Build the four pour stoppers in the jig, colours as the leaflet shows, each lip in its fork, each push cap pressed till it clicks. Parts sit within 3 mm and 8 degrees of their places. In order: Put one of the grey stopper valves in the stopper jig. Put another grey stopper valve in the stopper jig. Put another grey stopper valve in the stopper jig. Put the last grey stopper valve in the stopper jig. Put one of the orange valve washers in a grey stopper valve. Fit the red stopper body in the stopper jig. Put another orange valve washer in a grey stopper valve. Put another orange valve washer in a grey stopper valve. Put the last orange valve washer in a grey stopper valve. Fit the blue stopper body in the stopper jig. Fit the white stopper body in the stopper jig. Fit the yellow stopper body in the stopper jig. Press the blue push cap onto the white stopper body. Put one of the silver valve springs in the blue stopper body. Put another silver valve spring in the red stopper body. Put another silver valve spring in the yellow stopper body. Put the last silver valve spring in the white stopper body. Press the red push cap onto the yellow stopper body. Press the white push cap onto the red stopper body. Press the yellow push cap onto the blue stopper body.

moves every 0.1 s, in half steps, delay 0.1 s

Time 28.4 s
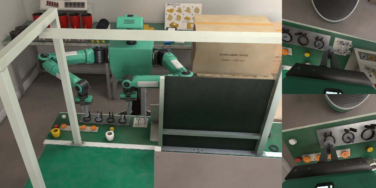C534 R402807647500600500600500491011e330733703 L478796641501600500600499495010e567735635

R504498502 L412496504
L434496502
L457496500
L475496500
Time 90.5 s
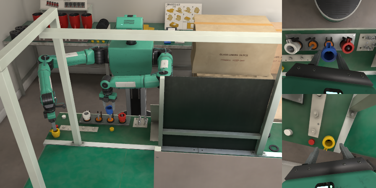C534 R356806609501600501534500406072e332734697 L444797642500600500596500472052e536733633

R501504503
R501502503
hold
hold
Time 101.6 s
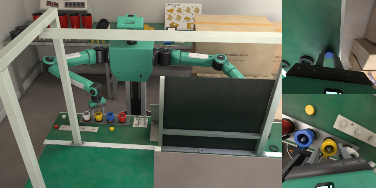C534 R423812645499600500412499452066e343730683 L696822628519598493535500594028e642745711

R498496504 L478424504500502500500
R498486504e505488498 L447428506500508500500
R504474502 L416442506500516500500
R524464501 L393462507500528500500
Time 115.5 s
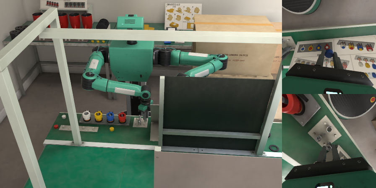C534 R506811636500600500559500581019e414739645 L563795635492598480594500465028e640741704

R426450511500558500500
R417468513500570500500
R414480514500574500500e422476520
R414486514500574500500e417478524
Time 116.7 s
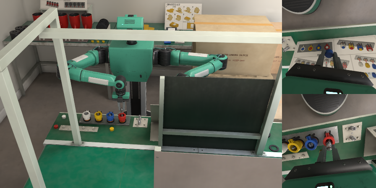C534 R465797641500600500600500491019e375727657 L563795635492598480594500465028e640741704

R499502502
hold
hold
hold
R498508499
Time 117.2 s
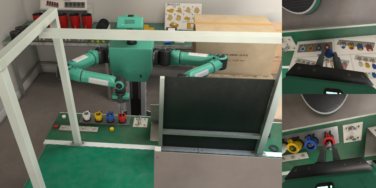C534 R465799641500600500600500491019e375728657 L563795635492598480594500465028e640741704

R498518499
R498522499
R497522501
R499526502
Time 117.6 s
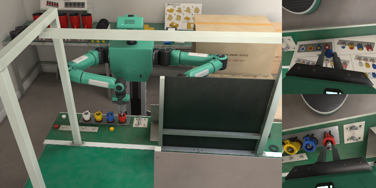C534 R465803641500600500600500491019e375730656 L563795635492598480594500465028e640741704

R499528502
R499522502
R499516502
hold
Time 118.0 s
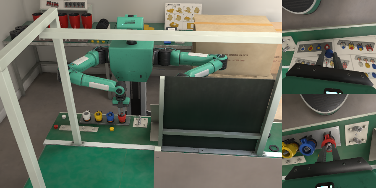C534 R465808641500600500600500491019e375733656 L563795635492598480594500465028e640741704

hold
hold
R498498504500500500512
hold
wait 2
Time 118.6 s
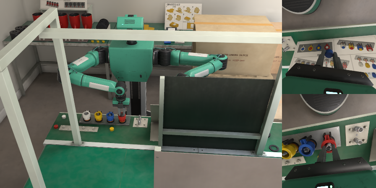C534 R465809641500600500600500491019e376734656 L563795635492598480594500465028e640741704

hold
hold
R499494502
R499486502
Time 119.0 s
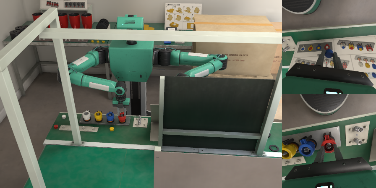C534 R465809641500600500600500491031e375734656 L563795635492598480594500465028e640741704

R507484499
R521490495500498500500
R543496491500490500508e544496480
R566500485500482500500e564500472
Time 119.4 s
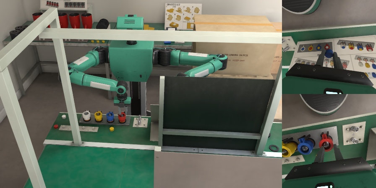C534 R469806640500600500600500493031e378733655 L563795636493598480594500465028e640741704

R580502481500476500500e577510470
R583506480500474500500e582512473
R576506483498476499500
R563506488498484499500
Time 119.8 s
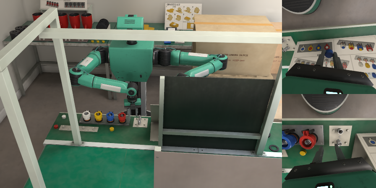C534 R486808635499600500599500511039e394734648 L563795635492598480594500465028e640741704

R543506491498490499500
R523510494
R510510498
R502508501
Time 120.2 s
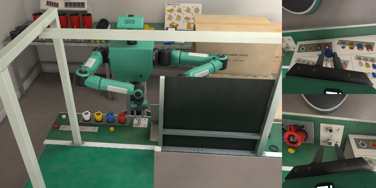C534 R495810633500600500599500517039e404736646 L563795635492598480594500465028e640741704

R499504502
R499502502
hold
hold
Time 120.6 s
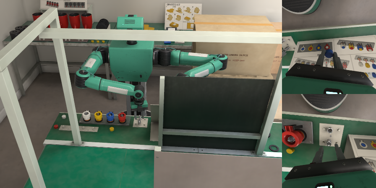C534 R495811633500600499599500517039e405737646 L563795635492598480594500465028e640741704

hold
R498508504
R498516504
R499524502
R499526502
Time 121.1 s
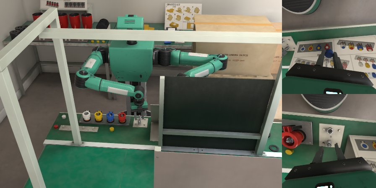C534 R495813633500600499599500517039e405738646 L563795635492598480594500465028e640741704

R499522502
R499514502
hold
hold
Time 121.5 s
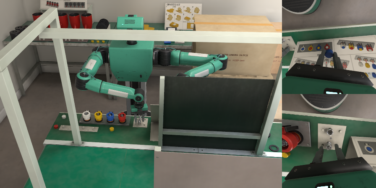C534 R495818633500600499599500517039e406741646 L563795635492598480594500465028e640741704

R498498504501500498461
hold
R499498502500500500500
hold
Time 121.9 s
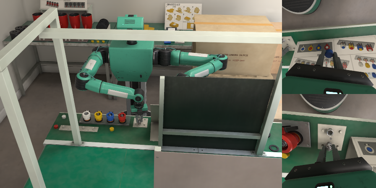C534 R495818634501600500599499517020e405741646 L563795635492598480594500465028e640741704

hold
hold
R497484501
R496466503
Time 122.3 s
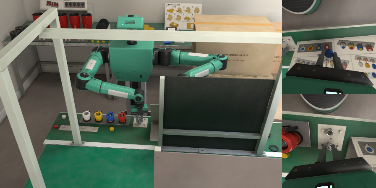C534 R495818634500600500599500517020e406741646 L563795635492598480594500465028e640741704

R487444504
R469428507500502500500
R440434511500506500500
R415452516500508500500
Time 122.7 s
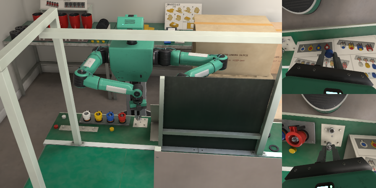C534 R492807634500600500599500516020e401735647 L563795635492598480594500465028e640741704

R400470518502510501500e407476531
R393484519502512501500e406484537
R391490520502514501500e403492544
R392492520502514501500e404496549
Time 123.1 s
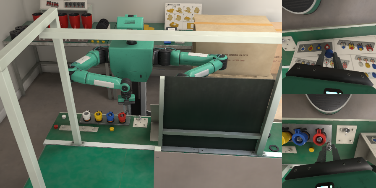C534 R472800637500600500600500509020e381729654 L563795635492598480594500465028e640741704

R393490519500514500500e408498556
R393490519500514500500e409500563
R392492520499514502500e412500569
R395492520501512503500e420502571
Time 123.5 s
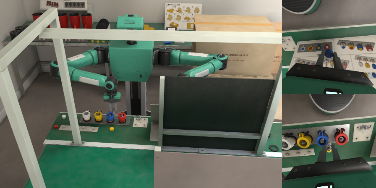C534 R448798641501600500600499498020e359729666 L563795635492598480594500465028e640741704

R408492517502508501500e431506568
R425494515500506500500e443504561
R447500511
R465504507
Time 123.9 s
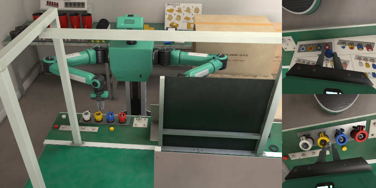C534 R428797645501600500600499491020e343729682 L563795636492598480594500465028e640741704

R483508502
R495508502
R499506502
hold
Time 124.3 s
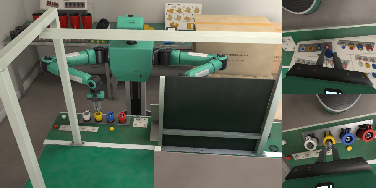C534 R423798646500600500600500491020e340731685 L563795635492598480594500465028e640741704

hold
R501500503
hold
hold
hold
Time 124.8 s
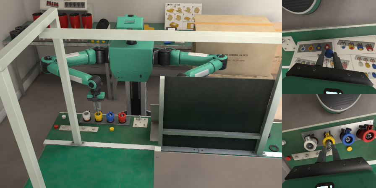C534 R424799646500600500600500491020e340731685 L563795635492598480594500465028e640741704

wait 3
R496506498
R495514497
R496520498
R498522499
R500526500
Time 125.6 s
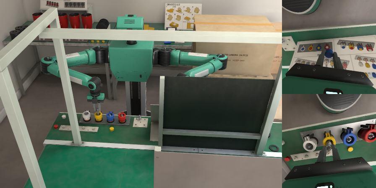C534 R423802645500600500600500491020e340732685 L563795635492598480594500465028e640741704

R499528502
R499522502
R499514502
R499506502
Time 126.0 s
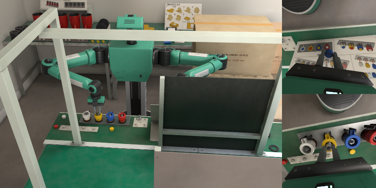C534 R423808645500600500600500491020e341735684 L563795635492598480594500465028e640741704

hold
hold
R499498502500500500511
hold
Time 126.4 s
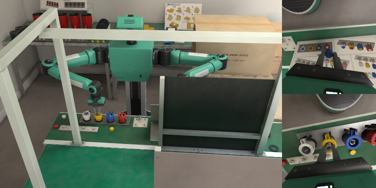C534 R423808645500600500600500491020e341736684 L563795635492598480594500465028e640741704

hold
hold
R499494502
R501486503
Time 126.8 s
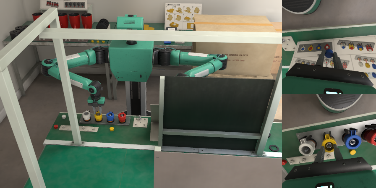C534 R423808645500600500600500491031e341736684 L563795635492598480594500465028e640741704

R512482502
R533488501
R562494503500500500508e547488448
R593498503
